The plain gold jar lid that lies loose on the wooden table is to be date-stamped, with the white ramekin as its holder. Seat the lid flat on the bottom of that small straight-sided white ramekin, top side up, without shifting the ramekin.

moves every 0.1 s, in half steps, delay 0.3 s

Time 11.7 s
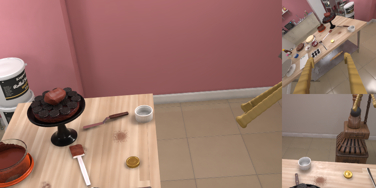C535 R576698487425567501532535588140

hold
R490506503
R475516505502502500500
R457526509506504499500
R440532513508504499500
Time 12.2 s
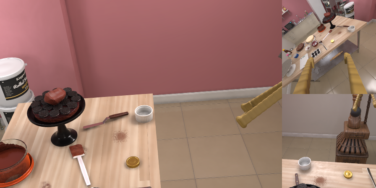C535 R576698487425567501532535588140

R430538515508504499500
R426538515510506501500
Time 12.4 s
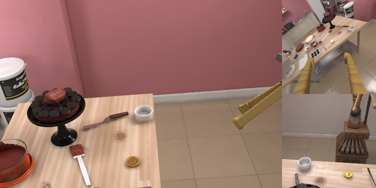C535 R572700488426567502533534588140

R426536515510506501488
R424536514510506501500
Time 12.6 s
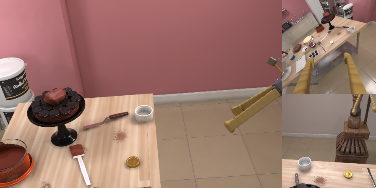C535 R565704490426567506535531589140

R426534515510506499480
R421536516512508500500
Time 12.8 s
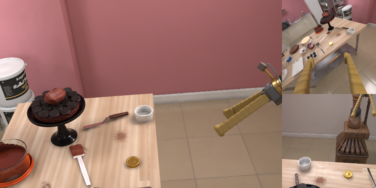C535 R560707491426567508536528589140

R409540519514508500484
R403544520516508500500
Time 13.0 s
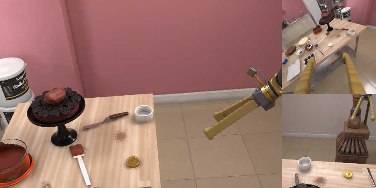C535 R549712492427567513538524589125

R401544520516508502482
R403546518516508502500
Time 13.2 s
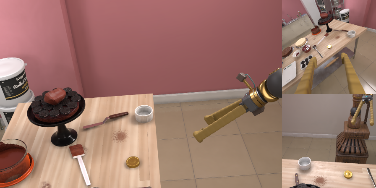C535 R541717494428567518541520589114

R403548518516508502482
R405550520514508500500
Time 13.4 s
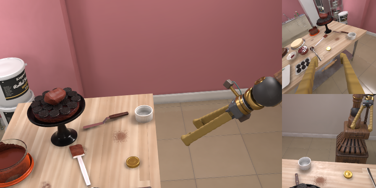C535 R530721496429566524544514589103

R406554522514508500491
R410558523512508502500
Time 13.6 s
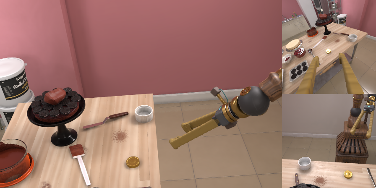C535 R520727498430565530546510588092

R414564523510506503500
R420564524
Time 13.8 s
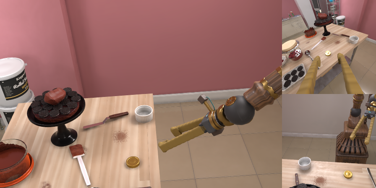C535 R509732500431564535549505587080

R428564523504500502500
R443560521
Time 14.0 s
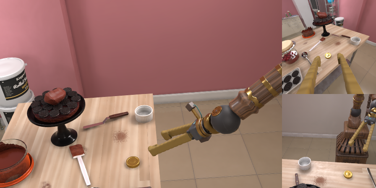C535 R500739502432562539551502586080

R457552519
R470540514
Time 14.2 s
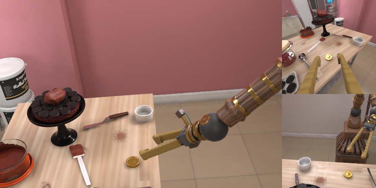C535 R491746505432561541552500585080

R481528510500500500500
R489516507
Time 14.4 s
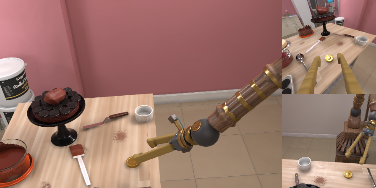C535 R486752507432561541552500585080

hold
R500500500
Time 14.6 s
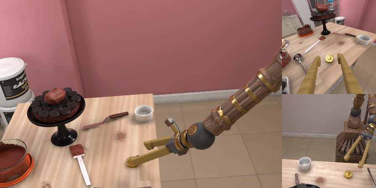C535 R483757508432561541552500585080

hold
hold
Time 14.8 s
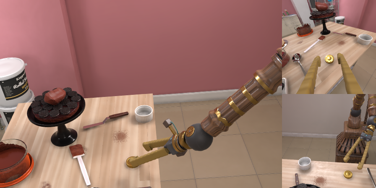C535 R482758509432561541552500585080

R496510503
R487524508500500500496
R480538514
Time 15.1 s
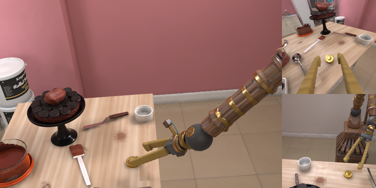C535 R482758509432561541552500585080

R476544515500500500492
R478540513
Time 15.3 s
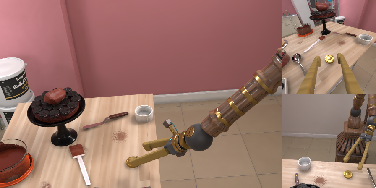C535 R482759509432561541552500585080

R483530510
R487522506
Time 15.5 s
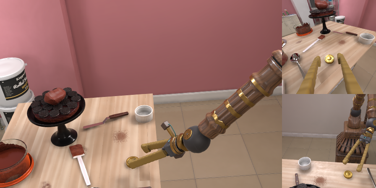C535 R479763510432561541552500585080

R491512505
R496506501
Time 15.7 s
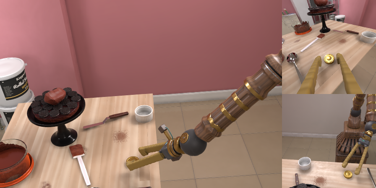C535 R477767512432561541552500585072

R500502500
hold
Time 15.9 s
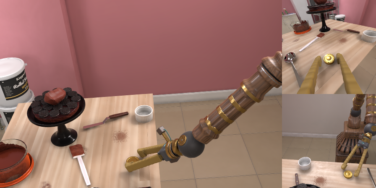C535 R475770513432561541552500585072

hold
R500500500500500500479
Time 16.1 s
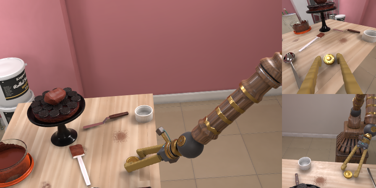C535 R475771513432561541552500585072

hold
hold
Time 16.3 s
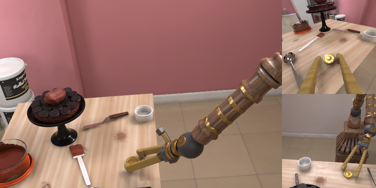C535 R475771513432561541552500585072

hold
hold
hold
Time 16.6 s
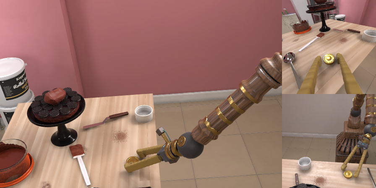C535 R475771513432561541552500585070

hold
hold
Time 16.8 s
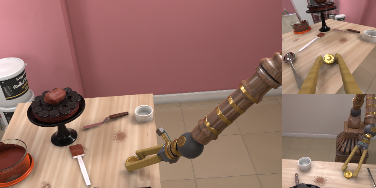C535 R475771513432561541552500585056

R500500500500500500496
hold
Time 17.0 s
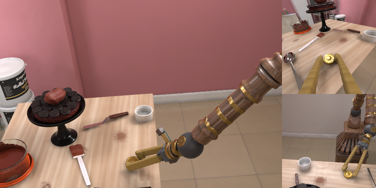C535 R475771513432561541552500585055

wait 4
R499486504
R499472508
R501458520
R503452537
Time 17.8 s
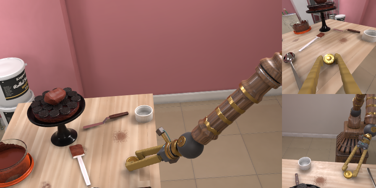C535 R475771513432561541552500585054

R506448561
R510450582
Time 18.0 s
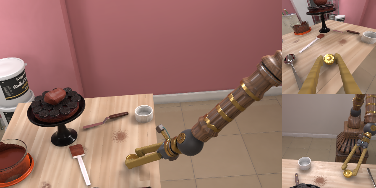C535 R475767514432561541552500585054

R508456594
R510466596
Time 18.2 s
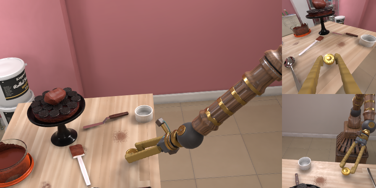C535 R475762519432561541552500585054

R509478586499502496500
R507484569495504491500
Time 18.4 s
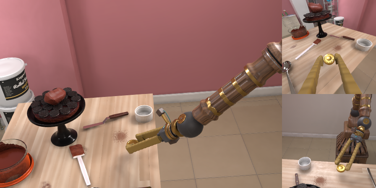C535 R476757528432561541552500586054

R507490557492504487500
R506492549492504487500
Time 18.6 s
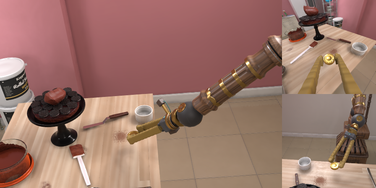C535 R477754538432561541552500586054

R504492545492504487500
R505494543492504487500
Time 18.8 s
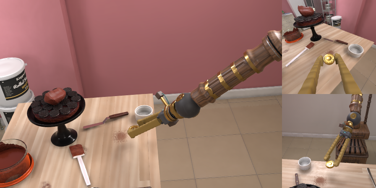C535 R478752545436565540553500585054

R507496543490502487500
R508496549490504485500
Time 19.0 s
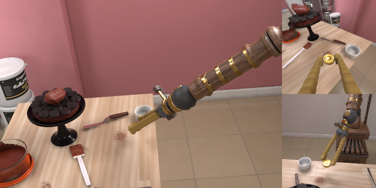C535 R478752550439569539554501584054

R506496551488504482500
R506498561485506478500
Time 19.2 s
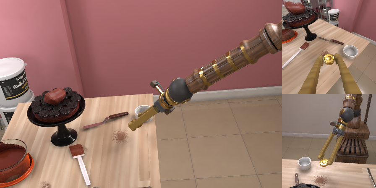C535 R479751555443574537555501583054

R509498572481506473500
R512498580479506471500
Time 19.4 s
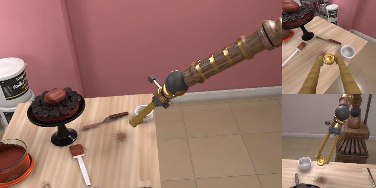C535 R479750560448578534556501583054

R511500584479506471500
R510502582483506476500
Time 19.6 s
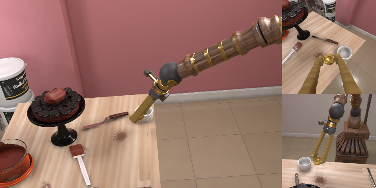C535 R480750567456584530558501581054

R508504576486504480500
R509504560492504485500
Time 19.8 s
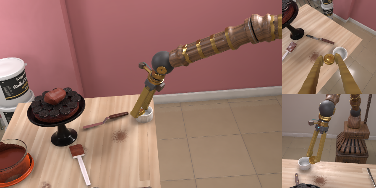C535 R481750576466591524560501580054

R505504543495502489500
R503502525
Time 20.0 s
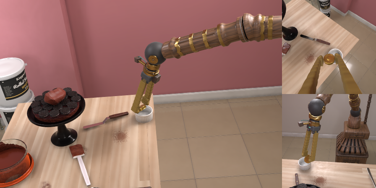C535 R482750584474595519561501579054

R501500510
R500498502
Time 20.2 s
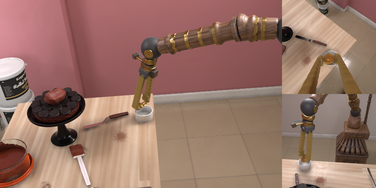C535 R483751590479597516562500578054

R500500500500500500500
hold
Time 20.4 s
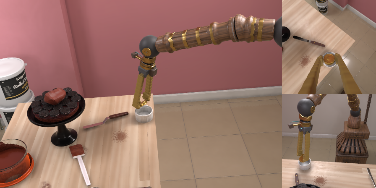C535 R483751592481597515562500578054

R500502500497500496500
R502506500491500491500
R502514500486500484500
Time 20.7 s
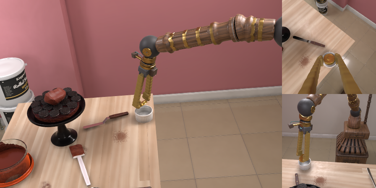C535 R483751593481597516562500578054

R502522502482502480500
R500526502482502480500
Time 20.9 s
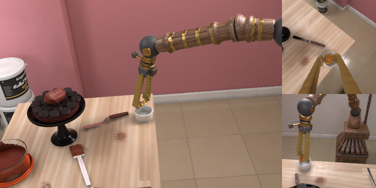C535 R483751593482597515562500578054

R500528502484500482500
R500526502490500487500
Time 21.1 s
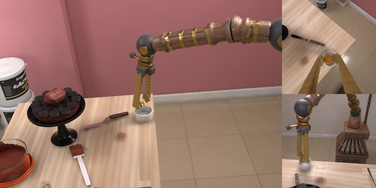C535 R483752593487599510562500578054

R502526500
R500520498
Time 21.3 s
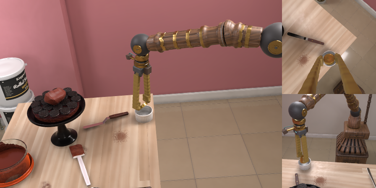C535 R483755593494600504563501578054

R500512500
hold
